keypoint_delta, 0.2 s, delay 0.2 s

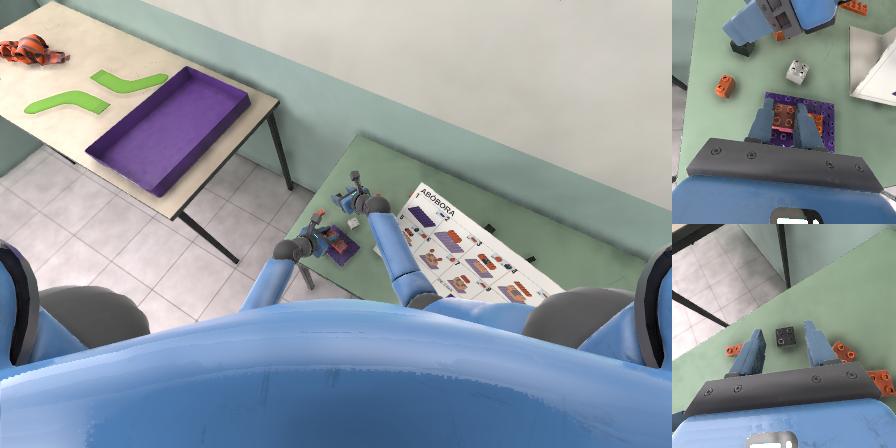R 20 829 488, -43 67 60, 81 0 58, 55. L -17 841 343, 51 68 53, 73 -1 -69, 30. Base. Camera 890, 0 91 41, 100 0 0

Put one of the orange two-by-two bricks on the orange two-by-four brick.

R500499499500501500500501500 L500501498477501521520500480 B500500500
